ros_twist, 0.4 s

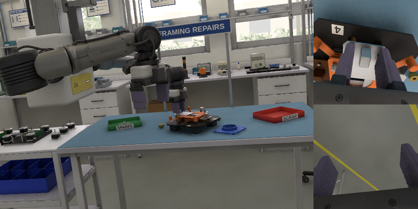R 470 -400 257, 0 0 -100, 47 88 0, 94. L 447 272 89, 0 -1 -100, 52 85 -1, 33. Base. Camera 677 -1312 412, -21 96 -18, 98 19 -12

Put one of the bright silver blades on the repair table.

right_twist: {linear: {x: 0.000, y: 0.000, z: 0.000}, angular: {x: 0.00, y: 0.00, z: 0.00}}
right_gripper: {position: 0.094}
left_twist: {linear: {x: 0.000, y: 0.000, z: 0.000}, angular: {x: 0.00, y: 0.00, z: 0.00}}
left_gripper: {position: 0.001}
cmd_vel: {linear: {x: 0.000, y: 0.000}, angular: {z: 0.000}}
